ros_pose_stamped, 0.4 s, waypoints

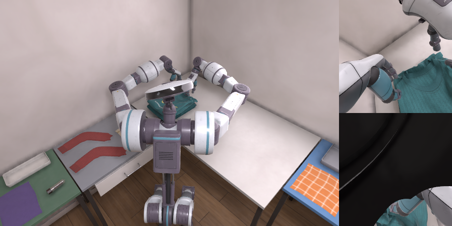R 745 -100 143, -4 2 -100, -74 67 5, 36, tips 21 30 153, 30 86 154, 6 87 154. L 870 39 140, -14 14 -98, -73 66 19, 37, tips 21 -29 153, 30 -87 154, 6 -86 154. Base. Camera -788 -133 1292, 74 10 -66, 9 -99 -5
right_pose: {position: {x: 0.7448, y: -0.1004, z: 0.1430}, orientation: {x: 0.403, y: -0.915, z: -0.019, w: 0.015}}
right_gripper: {position: 0.0365}
right_thumb: {thumb_x: 0.0213, thumb_y: 0.0295, thumb_z: 0.1530}
right_index: {index_x: 0.0298, index_y: 0.0860, index_z: 0.1541}
right_middle: {middle_x: 0.0060, middle_y: 0.0868, middle_z: 0.1541}
left_pose: {position: {x: 0.8699, y: 0.0391, z: 0.1398}, orientation: {x: 0.403, y: -0.910, z: -0.090, w: 0.035}}
left_gripper: {position: 0.0366}
left_thumb: {thumb_x: 0.0213, thumb_y: -0.0293, thumb_z: 0.1531}
left_index: {index_x: 0.0299, index_y: -0.0865, index_z: 0.1543}
left_middle: {middle_x: 0.0059, middle_y: -0.0861, middle_z: 0.1541}
base: {forward: 0.0000, left: 0.0000, turn_left: 0.000}

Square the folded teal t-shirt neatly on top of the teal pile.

right_pose: {position: {x: 0.7342, y: -0.0914, z: 0.0820}, orientation: {x: 0.403, y: -0.915, z: 0.006, w: 0.004}}
right_thumb: {thumb_x: 0.0213, thumb_y: 0.0297, thumb_z: 0.1530}
right_index: {index_x: 0.0297, index_y: 0.0861, index_z: 0.1541}
left_pose: {position: {x: 0.8623, y: 0.0441, z: 0.0777}, orientation: {x: 0.405, y: -0.914, z: -0.001, w: -0.003}}
left_thumb: {thumb_x: 0.0213, thumb_y: -0.0294, thumb_z: 0.1531}
left_index: {index_x: 0.0300, index_y: -0.0870, index_z: 0.1541}
